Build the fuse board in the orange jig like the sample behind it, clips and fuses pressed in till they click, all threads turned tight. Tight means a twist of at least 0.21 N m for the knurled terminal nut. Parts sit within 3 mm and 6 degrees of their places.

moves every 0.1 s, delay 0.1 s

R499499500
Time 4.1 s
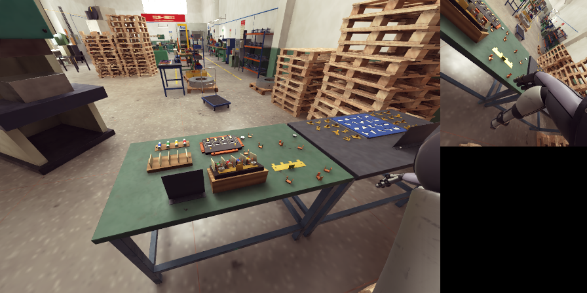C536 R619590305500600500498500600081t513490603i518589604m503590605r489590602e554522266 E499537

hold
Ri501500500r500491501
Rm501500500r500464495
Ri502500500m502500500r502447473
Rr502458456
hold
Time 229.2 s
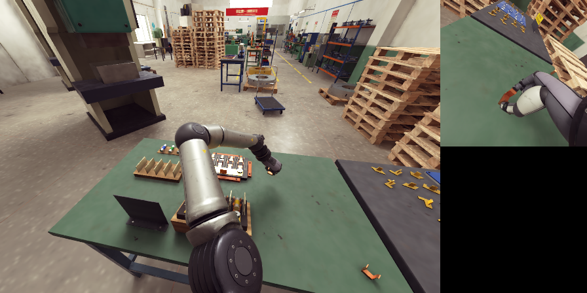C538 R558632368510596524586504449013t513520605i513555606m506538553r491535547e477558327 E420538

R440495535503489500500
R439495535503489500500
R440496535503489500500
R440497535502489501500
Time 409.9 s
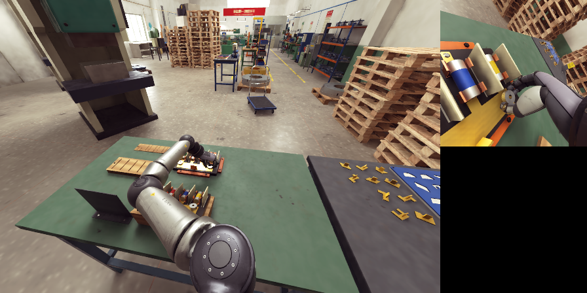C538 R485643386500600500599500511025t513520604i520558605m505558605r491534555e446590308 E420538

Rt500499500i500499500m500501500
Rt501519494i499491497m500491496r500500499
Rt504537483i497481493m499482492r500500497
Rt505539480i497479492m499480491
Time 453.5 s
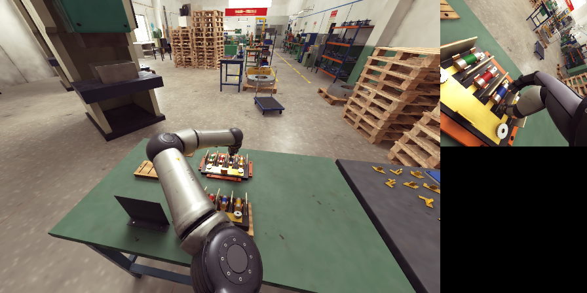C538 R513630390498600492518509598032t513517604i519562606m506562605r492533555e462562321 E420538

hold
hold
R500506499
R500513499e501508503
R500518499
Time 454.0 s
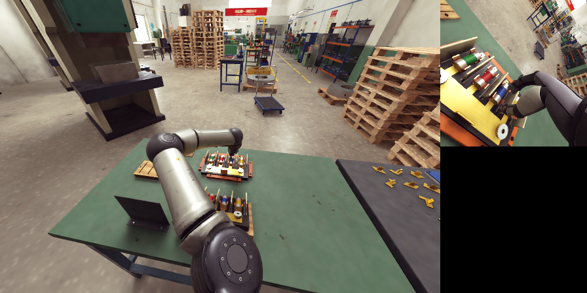C538 R513631390498600491518509598032t513517604i519562606m506562605r492533555e462562321 E420538

R500517499
R500515499
R500514499
R500514499
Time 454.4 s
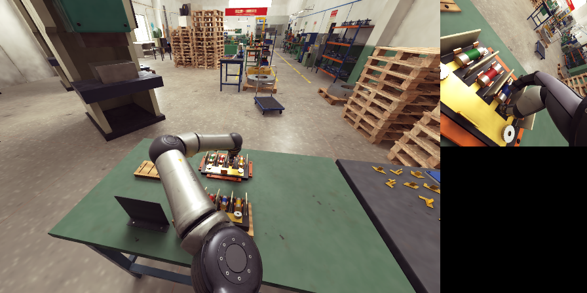C538 R513637390498600491518509598032t513517604i519562606m506562605r492533555e462564322 E420538

R500514499
R500515498
R500518498
R501519498
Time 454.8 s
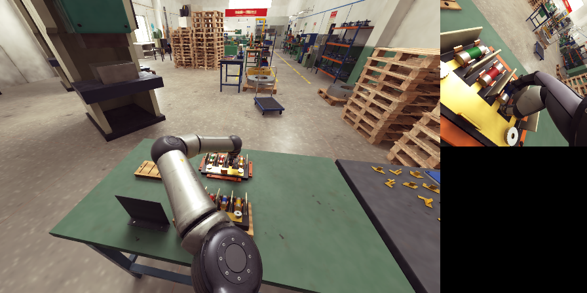C538 R513639392499600494518506598031t513517604i520560605m505561605r492533555e463566324 E420538

R501520498m500501501
Ri500503501
R501518497i500504502m500502502
R501512497i500505502
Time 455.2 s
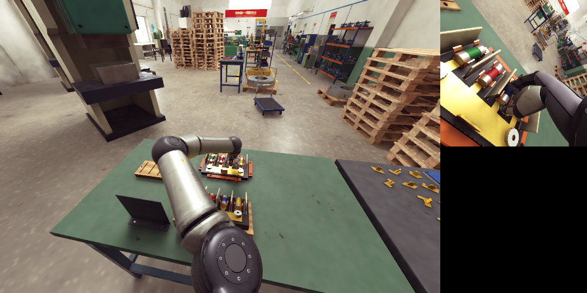C538 R513639393499600496518504598030t513517604i520559604m505560603r492533555e464566325 E420538

R500504497i500506503m500503503
R500494497
R501484498i499506502
R501476499e496494496
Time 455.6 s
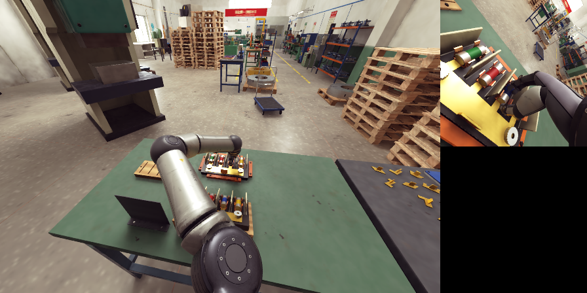C538 R513638391498600493518507598032t513517604i520562606m505562606r492533555e463565323 E420538

R500471498i500501500
R499477497i500497499m500499499
hold
Ri500498499
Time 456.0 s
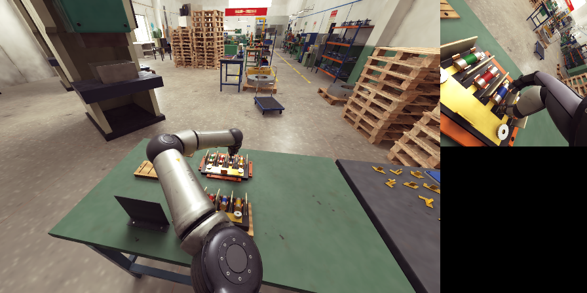C538 R513630390498600492518508598033t513517604i520563606m505562606r492533555e462563321 E420538

hold
hold
hold
R513499496
R526500494
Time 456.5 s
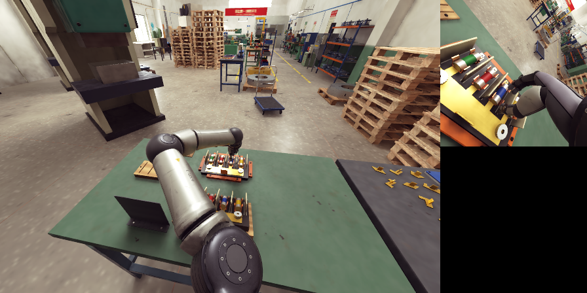C538 R513630390498600492518509598032t513517604i520562605m505562605r492533555e462563321 E420538

R538503492
R540506492
R529513494
R515520496
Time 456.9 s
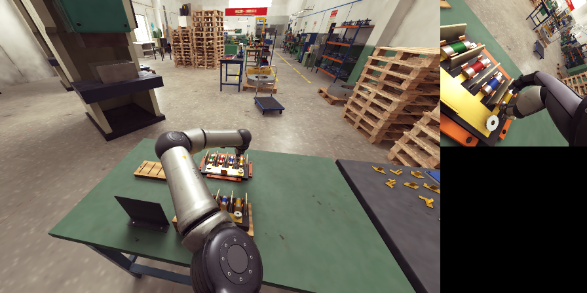C538 R523631388498600491518509598032t513517604i520562605m505562605r492533555e467563324 E420538

R504521498
R500518499
R500515499
R500514499e503507503
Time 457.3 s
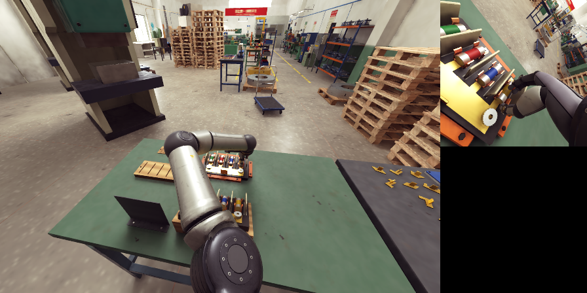C538 R527637388498600491518509598032t513517604i520562605m505562605r492533555e471564326 E420538

R500514498e503507503
R500518498e503508503
R500519498i500501501
R500519498
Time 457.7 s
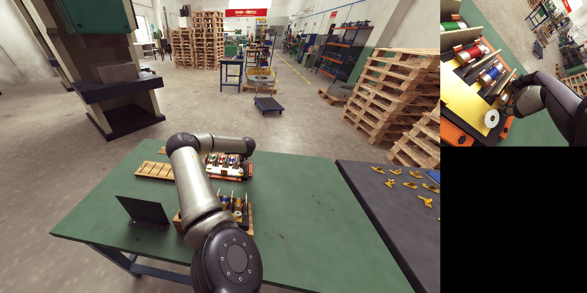C538 R527639389499600494518506598031t513517604i520561604m505561605r492533555e472566328 E420538

R500519498
R500518498i500503502m501502501
R500512497
R500504497i500504503m501503502
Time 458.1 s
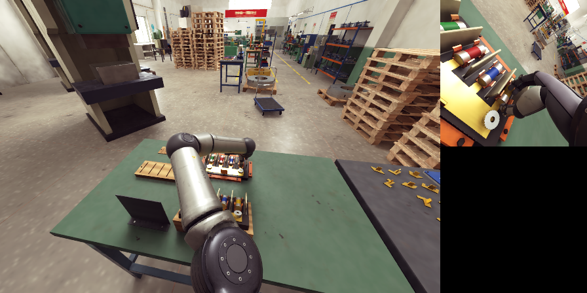C538 R527639390499600496518504598030t513517604i520559604m505560604r492533555e472566329 E420538

R500494497i500504503m501503502
R499484498i500504502
R500476498i500504501
R499471498i500501500m500500499
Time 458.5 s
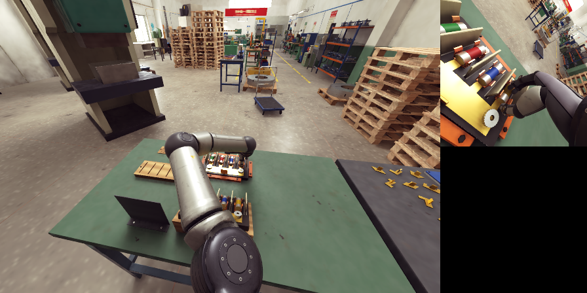C538 R527637388498600493518508598033t513517604i520563607m506563606r492533555e471565327 E420538

R499477497i500498499m499499499
hold
hold
hold
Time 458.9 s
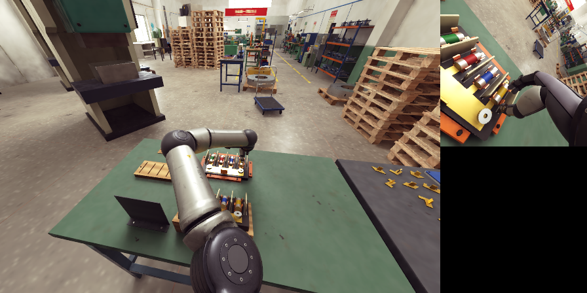C538 R527630388498600492518508598032t513517604i520562606m505562605r492533555e470563326 E420538

hold
hold
R500506499
R500513499
R501517499
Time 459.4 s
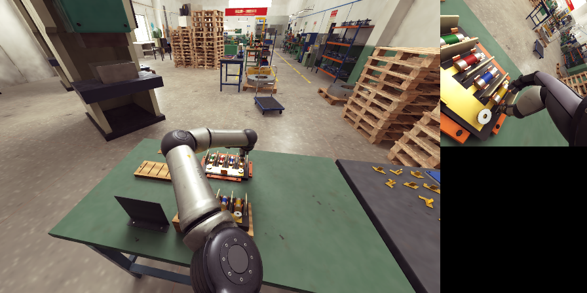C538 R527630388498600492518509598032t513517604i520562606m505562605r492533555e470563325 E420538

R501517499
R500515499
R499514499
R499513499
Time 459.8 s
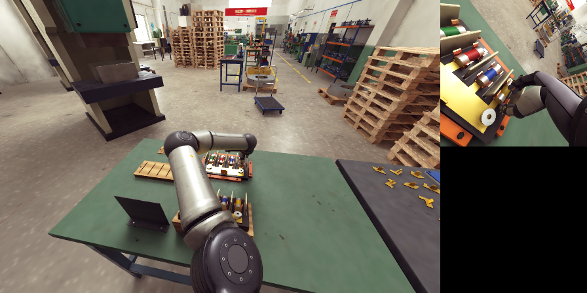C538 R527636388498600491518509598032t513517604i520562606m505562605r492533555e471564326 E420538

R500514499
R500514499
R501518498e504510504
R501519498m501500501
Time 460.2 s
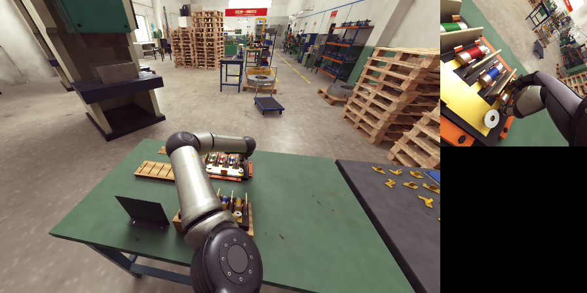C538 R527639389499600493518507598031t513517604i520560605m505562605r492533555e472565328 E420538

R501519498
Ri499503501
Ri498504501
R500512497i498505502m501502503
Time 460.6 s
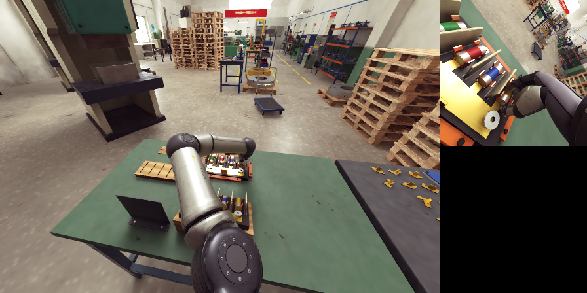C538 R527639390499600495518505598030t513517604i521559604m505560604r492533555e472567329 E420538

R500504497i498506502
R501494497m502503503
R501484498i498506501
R501476498
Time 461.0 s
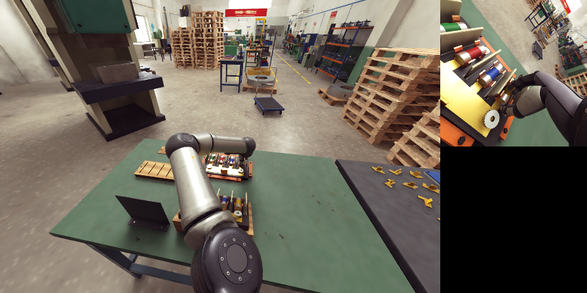C538 R527638389499600494518506598031t513517604i520561605m505561605r492533555e471566328 E420538

R499471498i500501500
R499477497i501497500m499499499
hold
Rm499499499
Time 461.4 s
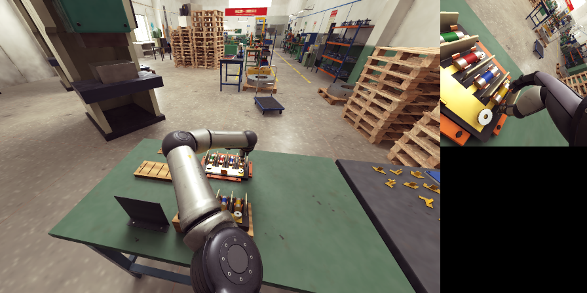C538 R527631388498600492518508598034t513517604i519564606m506563606r492533555e470563326 E420538

hold
hold
hold
R500488499t500492500i500508500m500508500
R500476499t500483500i500516500m500516500
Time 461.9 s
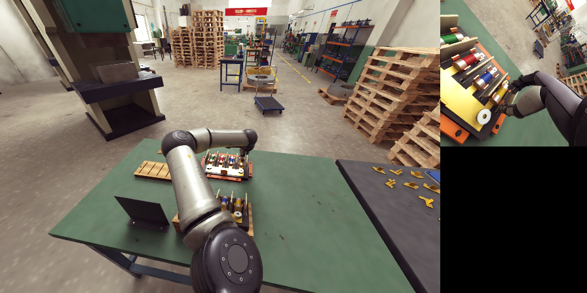C538 R527630388498600491518509598032t513517604i520562606m505562605r492533555e470563325 E420538

R499463499t500482500i500517500m500517500
R499457498i500511499
R499460499i500504499e497493496
R500467499e499496498
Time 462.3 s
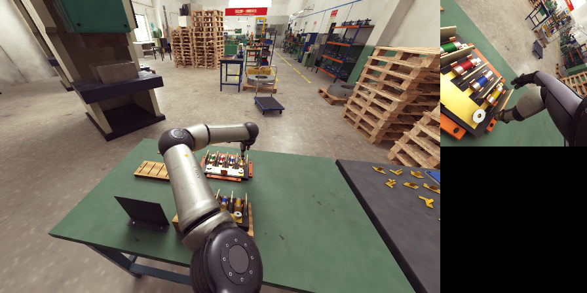C538 R527621388498600492518509598067t513500605i520579606m505579606r492533555e468560324 E420538

R500479499
hold
hold
hold
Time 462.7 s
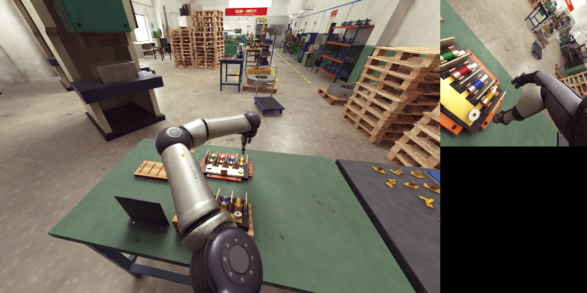C538 R527612388498600491518509598070t513498604i520580605m505580606r492533555e468559323 E420538

hold
hold
hold
hold
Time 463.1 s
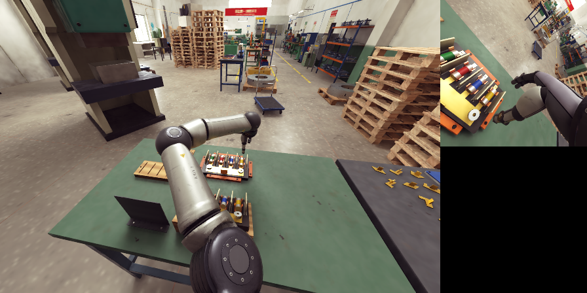C538 R527612388498600491518509598070t513498604i520580605m505580606r492533555e468559323 E420538

hold
hold
hold
hold
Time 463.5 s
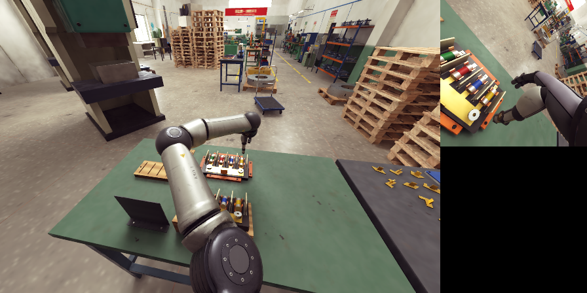C538 R527612388498600491518509598070t513498604i520580605m505580606r492533555e468559323 E420538

done
